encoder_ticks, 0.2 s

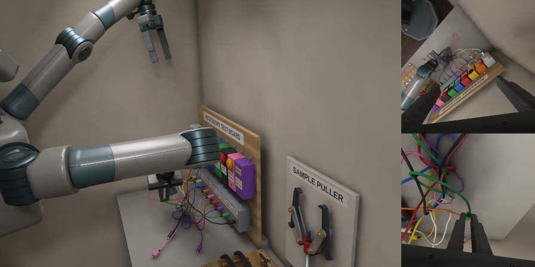R joints 96 32 -117 114 -114 33 -151, 591 -5 938, 24 53 -81, -91 41 -1, 13. L joints 137 -16 136 26 57 111 127, 698 88 1486, 13 -19 -97, 82 57 0, 128. Torso joints 752. Base. Camera -49 -1100 1572, 59 76 -28, 78 -62 -6
3139,2409,713,3343,752,2418,325,13,3610,1867,3590,2349,2698,3311,3488,128,752,0,0,2048

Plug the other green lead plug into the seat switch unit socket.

3127,2431,739,3371,694,2455,408,0,3610,1866,3590,2349,2698,3311,3488,128,752,0,0,2048
